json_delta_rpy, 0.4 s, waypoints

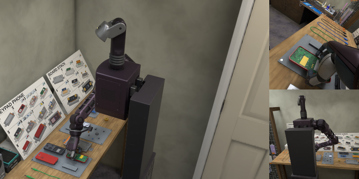R 231 21 868, -22 -1 -97, -2 100 0, 28, tips 13 12 91, 13 68 92, 5 37 56, -8 34 51, -17 33 46. Base. Camera -373 1086 2077, 25 -81 -53, -93 -34 9

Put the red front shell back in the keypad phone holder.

{"arm": {"position": {"x": 4.5, "y": -9.4, "z": 19.0}, "grip": 0.16, "thumb": {"thumb_x": -0.1, "thumb_y": 5.8, "thumb_z": -1.2}, "index": {"index_x": 0.7, "index_y": -6.1, "index_z": -0.9}, "middle": {"middle_x": 0.0, "middle_y": 1.0, "middle_z": -2.4}, "ring": {"ring_x": 0.3, "ring_y": 1.0, "ring_z": -2.9}, "little": {"little_x": 0.0, "little_y": 1.0, "little_z": -2.0}}}
